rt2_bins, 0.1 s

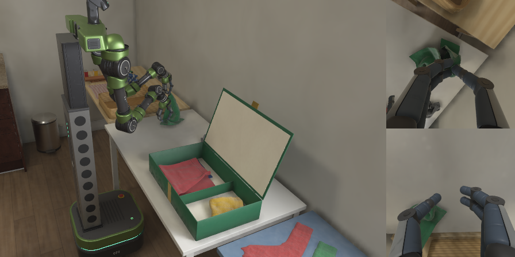R 466 23 125, 0 0 -100, -100 -7 0, 36, tips 0 -27 146, 12 26 146, -12 26 146. L 607 287 202, 14 0 -99, 91 39 13, 0, tips 0 10 144, 12 -3 147, -12 -3 146. Base. Camera -358 -1929 1185, 42 78 -47, 89 -45 5

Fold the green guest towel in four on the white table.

0 129 131 124 128 128 126 187 128 129 128 128 126 128 128 126 128 128 128 128 128 128 128 255 128 128 128 128 128 128 128 128 128 128 128 128
